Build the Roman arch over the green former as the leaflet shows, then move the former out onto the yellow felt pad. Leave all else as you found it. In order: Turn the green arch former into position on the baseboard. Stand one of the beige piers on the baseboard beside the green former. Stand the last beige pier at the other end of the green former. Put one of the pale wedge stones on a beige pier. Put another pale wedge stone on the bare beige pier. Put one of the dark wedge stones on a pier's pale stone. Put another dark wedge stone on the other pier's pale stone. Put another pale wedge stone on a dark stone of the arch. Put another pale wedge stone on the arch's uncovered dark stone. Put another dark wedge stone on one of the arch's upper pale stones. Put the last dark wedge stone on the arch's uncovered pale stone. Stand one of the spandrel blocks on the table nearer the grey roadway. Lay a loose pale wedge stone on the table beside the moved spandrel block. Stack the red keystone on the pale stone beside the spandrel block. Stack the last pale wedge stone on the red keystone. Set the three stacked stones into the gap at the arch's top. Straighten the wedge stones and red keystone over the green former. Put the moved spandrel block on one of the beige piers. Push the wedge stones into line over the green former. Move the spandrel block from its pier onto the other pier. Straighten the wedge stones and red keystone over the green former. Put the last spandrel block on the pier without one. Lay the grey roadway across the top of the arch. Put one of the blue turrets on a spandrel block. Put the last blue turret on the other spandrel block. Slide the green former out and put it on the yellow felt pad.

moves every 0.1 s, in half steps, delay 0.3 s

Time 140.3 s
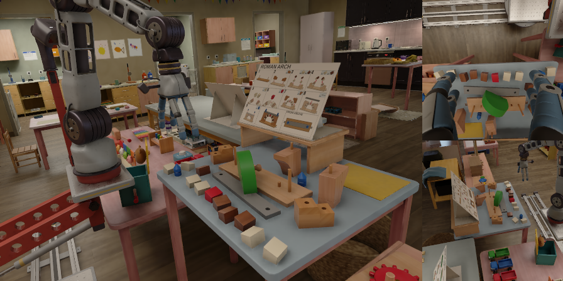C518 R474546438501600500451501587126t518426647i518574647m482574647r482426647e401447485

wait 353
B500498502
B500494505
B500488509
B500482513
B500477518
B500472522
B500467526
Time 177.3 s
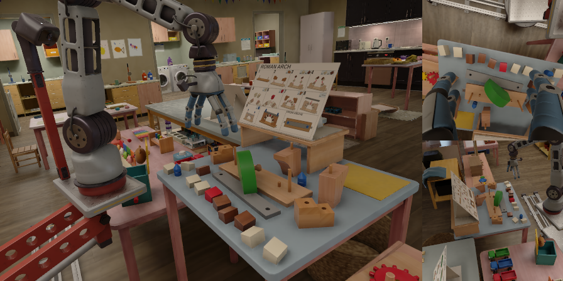C518 R499546436501600500429501570126t518426647i518574647m482574647r482426647e416447462

B476429553
B472428554
B469428555
B467429555
B464431555
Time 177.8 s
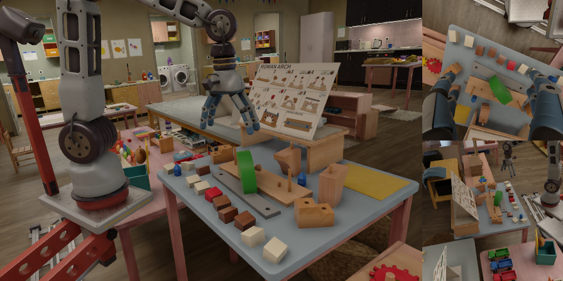C518 R512546432501600500417501556126t518426647i518574647m482574647r482426647e425447441

B461433554
B460436553
B459439552
B458443551
B457447549
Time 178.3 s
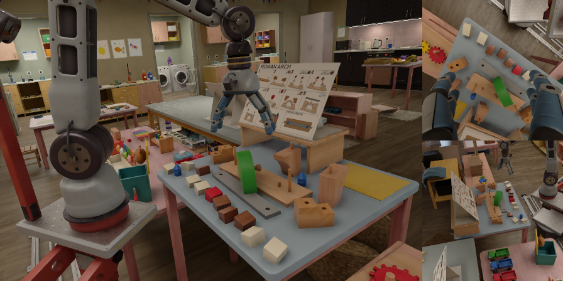C518 R519546425501600500408501539126t518426647i518574647m482574647r482426647e432447417

B457451546
B459455544
B460459541
B462464539
B465469536
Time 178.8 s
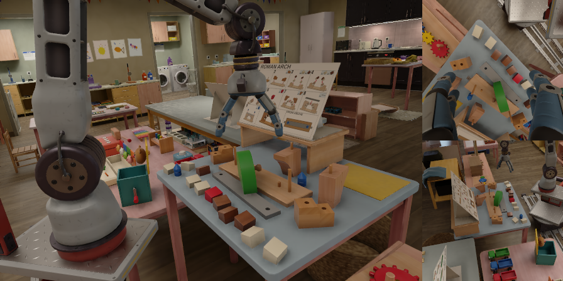C518 R521546417501600500403501522126t518426647i518574647m482574647r482426647e437447395

B468473532
B471477528
B474480525
B478484521
B482487517
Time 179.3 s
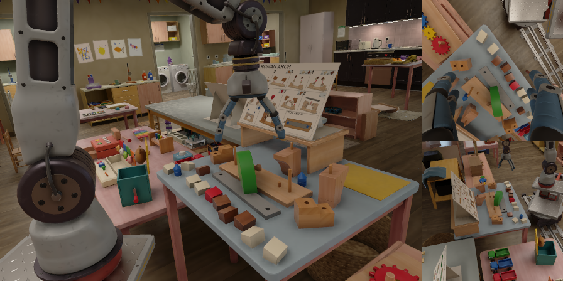C518 R520546410501600500401501510126t518426647i518574647m482574647r482426647e438447378

B486490513
B491494509
B495497505
hold
hold
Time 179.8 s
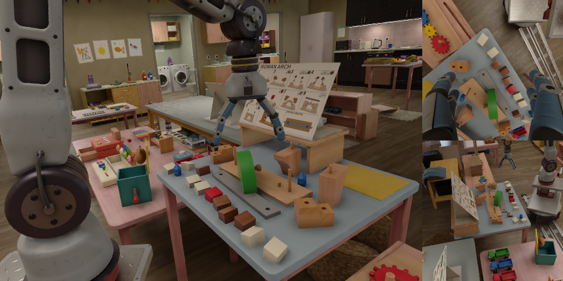C518 R518546407501600501400501504126t518426647i518574647m482574647r482426647e439447370

hold
hold
hold
hold
hold
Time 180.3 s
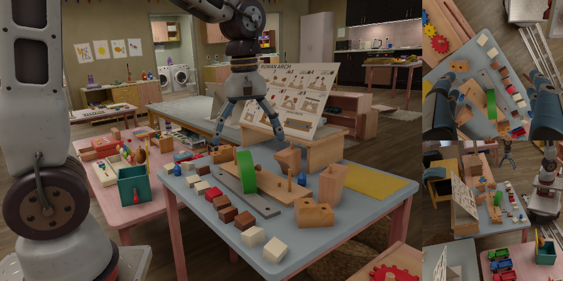C518 R518546407501600501400501504126t518426647i518574647m482574647r482426647e439447370

hold
hold
hold
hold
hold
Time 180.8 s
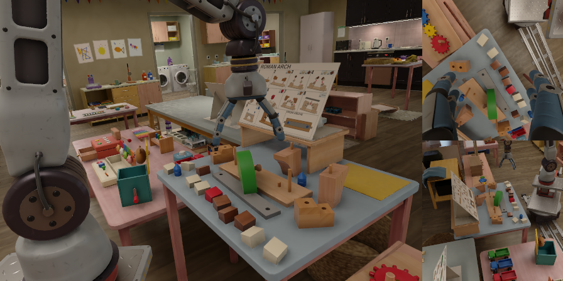C518 R518546407501600501400501504126t518426647i518574647m482574647r482426647e439447370

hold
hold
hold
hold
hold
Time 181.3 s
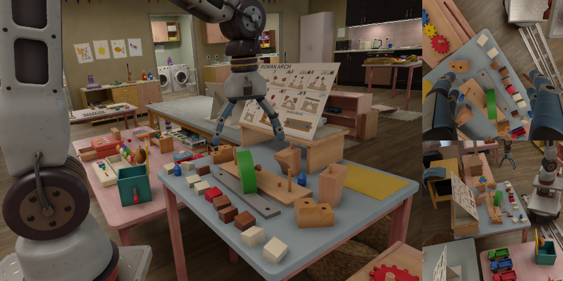C518 R518546407501600501400501504126t518426647i518574647m482574647r482426647e439447370

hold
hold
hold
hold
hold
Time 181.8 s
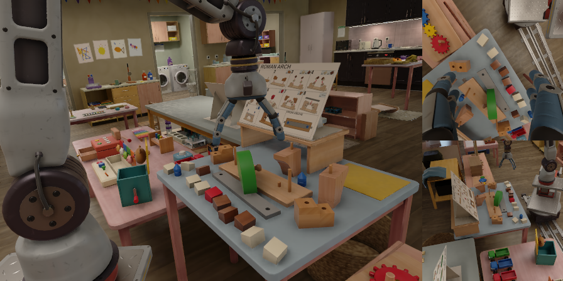C518 R518546407501600501400501504126t518426647i518574647m482574647r482426647e439447370

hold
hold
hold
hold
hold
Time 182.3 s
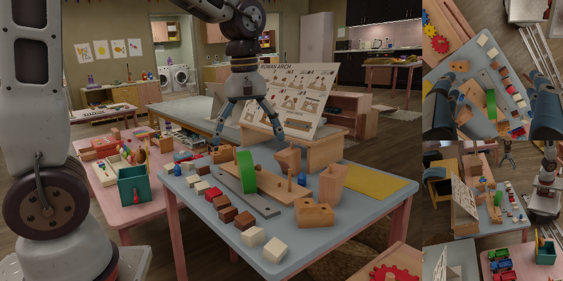C518 R518546407501600501400501504126t518426647i518574647m482574647r482426647e439447370

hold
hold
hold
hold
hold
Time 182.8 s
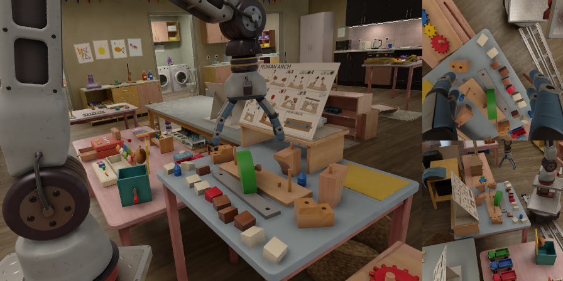C518 R518546407501600501400501504126t518426647i518574647m482574647r482426647e439447370

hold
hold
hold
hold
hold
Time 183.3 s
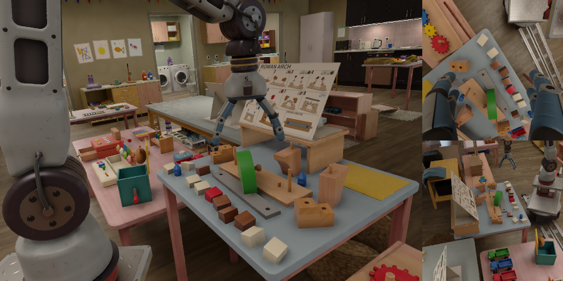C518 R518546407501600501400501504126t518426647i518574647m482574647r482426647e439447370

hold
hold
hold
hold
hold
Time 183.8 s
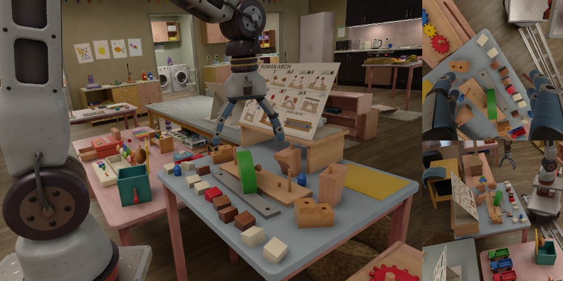C518 R518546407501600501400501504126t518426647i518574647m482574647r482426647e439447370

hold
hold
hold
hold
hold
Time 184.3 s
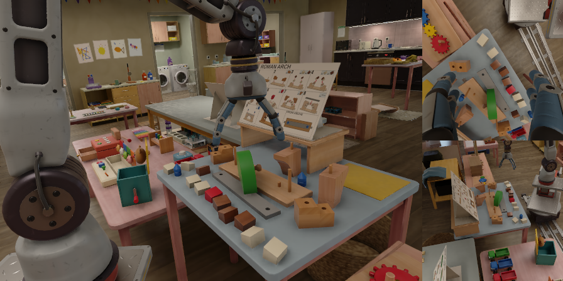C518 R518546407501600501400501504126t518426647i518574647m482574647r482426647e439447370

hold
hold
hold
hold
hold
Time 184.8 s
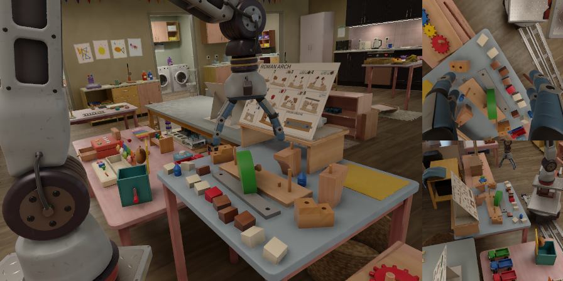C518 R518546407501600501400501504126t518426647i518574647m482574647r482426647e439447370

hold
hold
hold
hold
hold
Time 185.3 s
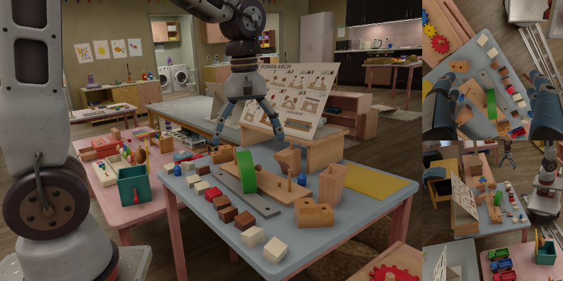C518 R518546407501600501400501504126t518426647i518574647m482574647r482426647e439447370

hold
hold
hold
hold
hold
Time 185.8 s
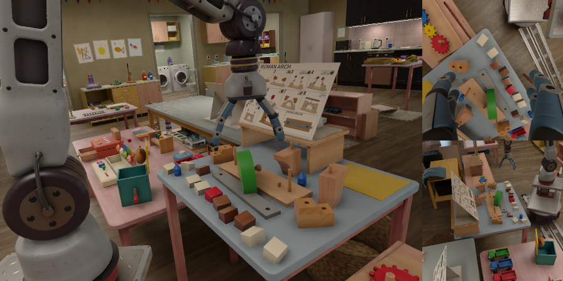C518 R518546407501600501400501504126t518426647i518574647m482574647r482426647e439447370

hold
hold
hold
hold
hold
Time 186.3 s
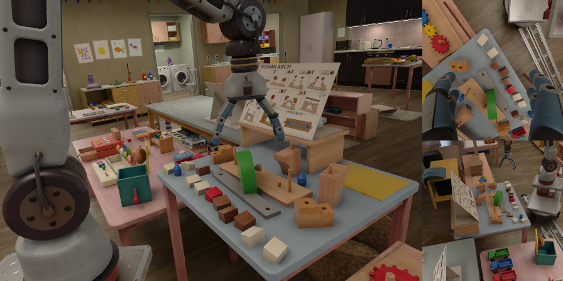C518 R518546407501600501400501504126t518426647i518574647m482574647r482426647e439447370

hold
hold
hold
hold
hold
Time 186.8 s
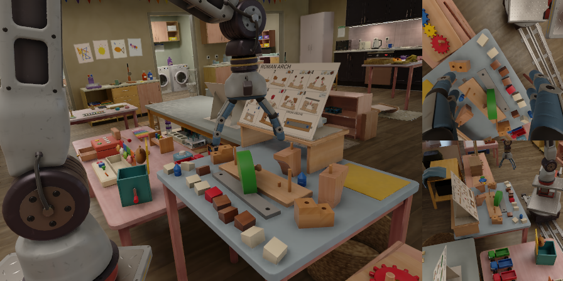C518 R518546407501600501400501504126t518426647i518574647m482574647r482426647e439447370

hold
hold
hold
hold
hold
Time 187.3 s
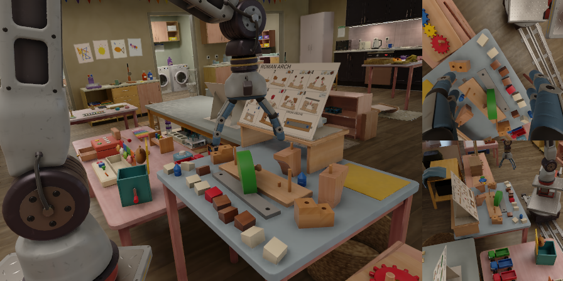C518 R518546407501600501400501504126t518426647i518574647m482574647r482426647e439447370

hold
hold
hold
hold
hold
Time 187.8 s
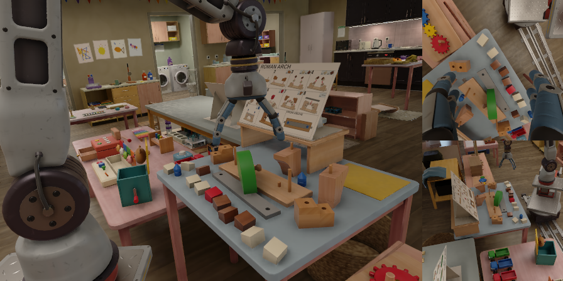C518 R518546407501600501400501504126t518426647i518574647m482574647r482426647e439447370

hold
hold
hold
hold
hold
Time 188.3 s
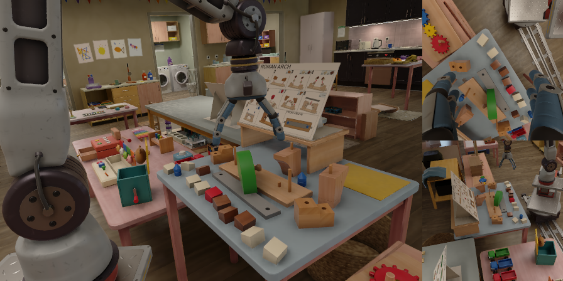C518 R518546407501600501400501504126t518426647i518574647m482574647r482426647e439447370

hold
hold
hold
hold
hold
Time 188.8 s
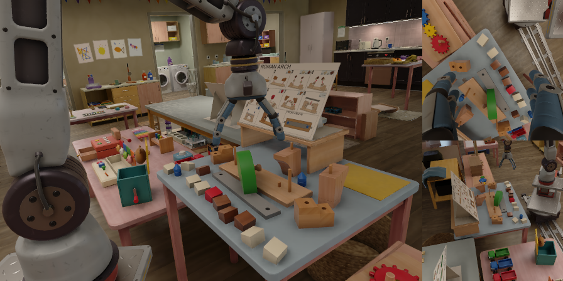C518 R518546407501600501400501504126t518426647i518574647m482574647r482426647e439447370

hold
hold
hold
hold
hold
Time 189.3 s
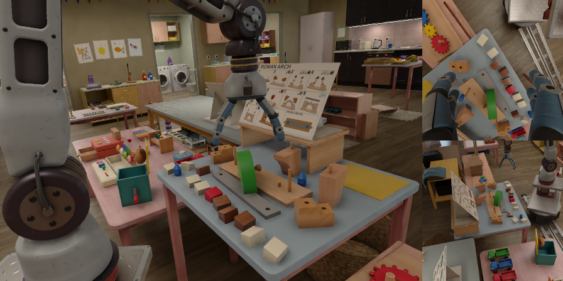C518 R518546407501600501400501504126t518426647i518574647m482574647r482426647e439447370

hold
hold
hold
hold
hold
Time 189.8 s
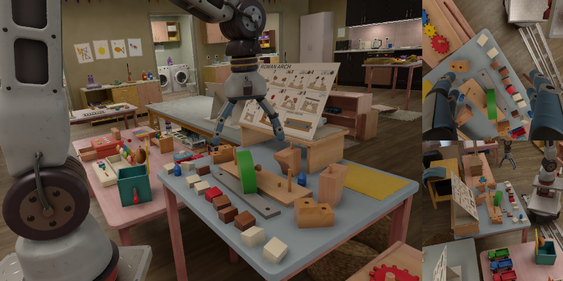C518 R518546407501600501400501504126t518426647i518574647m482574647r482426647e439447370

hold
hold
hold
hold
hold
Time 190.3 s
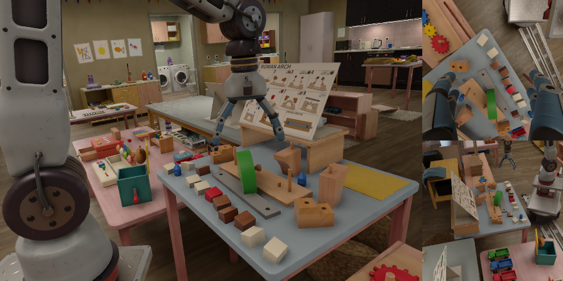C518 R518546407501600501400501504126t518426647i518574647m482574647r482426647e439447370

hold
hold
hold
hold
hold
